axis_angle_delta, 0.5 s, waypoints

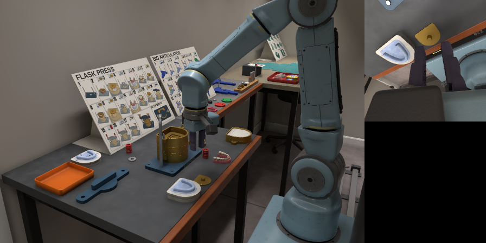R 387 61 99, 0 0 -100, -36 -93 0, 20. Camera 4 786 483, 47 -81 -35, -86 -51 0

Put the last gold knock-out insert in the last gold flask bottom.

position: -3.3 2.0 -6.6; rotation: -0.04 0.05 -1.00 5.8; gripper: 2.1
